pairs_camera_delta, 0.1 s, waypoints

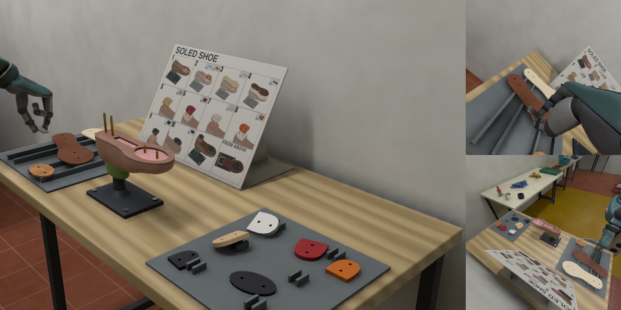R -476 -70 1323, 5 95 32, 80 -23 56, 1, tips 15 36 124, 16 59 125, 7 44 64. Base. Camera 1306, 0 -93 -37

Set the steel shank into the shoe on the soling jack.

position x=+50 y=-41 z=-49 rotation rx=-1.9 ry=+0.1 rz=-2.0 grip=-1 thumb thumb_x=+1 thumb_y=+12 thumb_z=-4 index index_x=+2 index_y=-12 index_z=-5 middle middle_x=+0 middle_y=+0 middle_z=+0 | base forward=+0 left=+0 turn_left=+0.0
